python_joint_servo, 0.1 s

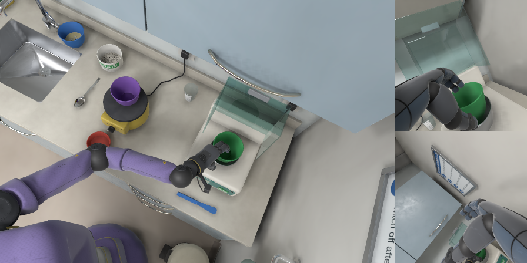R joints 73 42 -24 125 -114 58 -62, 427 -119 640, 10 99 5, 99 -10 2, 83, tips 17 -11 104, 26 92 107, 7 92 107. L joints 57 27 -48 82 0 -74 81, 685 265 250, 51 -1 -86, -70 -59 -41, 62, tips 17 -1 105, 26 -78 107, 7 -78 107. Torso joints 482. Camera 416 71 1190, 22 31 -92, 94 -32 12
right.servo_j([1.277, 0.729, -0.418, 2.181, -1.996, 1.009, -1.075])
right.gripper.move(0.083)
right.move_thumb(0.017, -0.011, 0.104)
right.move_index(0.026, 0.092, 0.107)
right.move_middle(0.007, 0.092, 0.107)
left.servo_j([1.002, 0.471, -0.832, 1.438, -0.006, -1.284, 1.410])
left.gripper.move(0.062)
left.move_thumb(0.017, -0.001, 0.105)
left.move_index(0.026, -0.078, 0.107)
left.move_middle(0.007, -0.078, 0.107)
torso.move(0.482)

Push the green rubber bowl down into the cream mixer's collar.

right.servo_j([1.280, 0.728, -0.419, 2.179, -1.995, 1.011, -1.074])
left.servo_j([1.012, 0.473, -0.847, 1.594, 0.001, -1.445, 1.420])
left.gripper.move(0.066)
left.move_thumb(0.017, 0.000, 0.105)
left.move_index(0.026, -0.080, 0.107)
left.move_middle(0.007, -0.080, 0.107)
torso.move(0.481)
